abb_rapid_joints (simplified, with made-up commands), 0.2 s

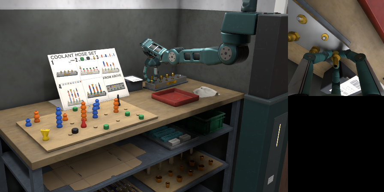R joints 1 73 31 -38 -91 -111, 696 -78 60, 0 0 -100, -25 97 0, 21, tips 0 -19 151, 15 9 151, -16 9 152. Torso joints 558. Base. Camera -666 1162 548, 72 -62 -31, -65 -76 2
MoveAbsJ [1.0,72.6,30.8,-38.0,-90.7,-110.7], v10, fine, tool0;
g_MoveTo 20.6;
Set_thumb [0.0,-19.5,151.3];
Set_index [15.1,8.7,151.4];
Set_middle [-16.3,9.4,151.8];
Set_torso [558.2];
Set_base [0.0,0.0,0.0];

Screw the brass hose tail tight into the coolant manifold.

MoveAbsJ [1.1,72.1,32.3,-37.8,-90.8,-112.1], v30, fine, tool0;
g_MoveTo 6.1;
Set_thumb [0.0,-12.5,148.3];
Set_index [6.1,3.7,146.4];
Set_middle [-6.3,4.4,146.8];
